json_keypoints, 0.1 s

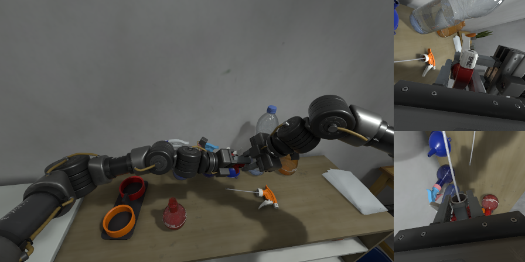R 568 -115 210, 30 48 -82, -87 -22 -45, 32. L 565 -110 214, 38 -87 -31, -32 -44 84, 32. Camera 129 8 629, 83 8 -56, 10 -100 0
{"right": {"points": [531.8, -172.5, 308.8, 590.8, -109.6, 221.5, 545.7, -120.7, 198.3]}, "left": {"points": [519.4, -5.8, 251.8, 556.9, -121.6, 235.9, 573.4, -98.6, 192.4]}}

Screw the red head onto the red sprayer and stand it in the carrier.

{"right": {"points": [532.5, -172.5, 308.4, 596.7, -108.3, 223.7, 541.2, -122.0, 195.3]}, "left": {"points": [519.3, -5.8, 251.8, 561.7, -114.6, 222.5, 568.1, -105.7, 205.6]}}
